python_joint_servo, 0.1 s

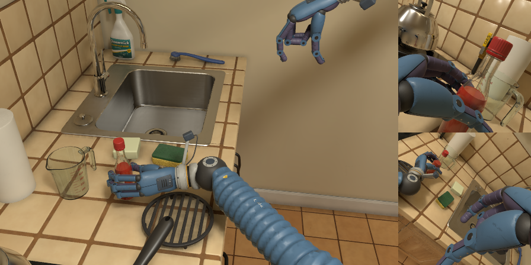R joints -14 132 26 116 -79 51 -130, 642 -346 362, 0 0 -100, 100 0 0, 46, tips 15 -1 143, 15 84 142, 7 35 80, -9 31 70. L joints 70 -6 -73 47 -22 -62 160, 1068 -196 82, 87 -41 -27, -47 -87 -18, 59, tips 15 -1 143, 23 -75 142, 6 -75 142, -10 -76 137. Torso joints 386. Camera 753 533 747, 13 -81 -58, -99 -15 0
right.servo_j([-0.240, 2.312, 0.462, 2.021, -1.374, 0.883, -2.268])
right.gripper.move(0.046)
right.move_thumb(0.015, -0.001, 0.143)
right.move_index(0.015, 0.084, 0.142)
right.move_middle(0.007, 0.035, 0.080)
right.move_ring(-0.009, 0.031, 0.070)
left.servo_j([1.228, -0.100, -1.280, 0.827, -0.378, -1.074, 2.796])
left.gripper.move(0.059)
left.move_thumb(0.015, -0.001, 0.143)
left.move_index(0.023, -0.075, 0.142)
left.move_middle(0.006, -0.075, 0.142)
left.move_ring(-0.010, -0.076, 0.137)
torso.move(0.386)

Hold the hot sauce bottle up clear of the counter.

right.servo_j([-0.239, 2.312, 0.463, 2.021, -1.373, 0.884, -2.268])
right.move_thumb(0.015, -0.002, 0.143)
left.servo_j([1.274, -0.173, -1.348, 0.668, -0.338, -1.013, 2.859])
left.gripper.move(0.056)
left.move_thumb(0.015, -0.002, 0.143)
left.move_index(0.023, -0.073, 0.142)
left.move_middle(0.006, -0.074, 0.142)
left.move_ring(-0.010, -0.074, 0.137)
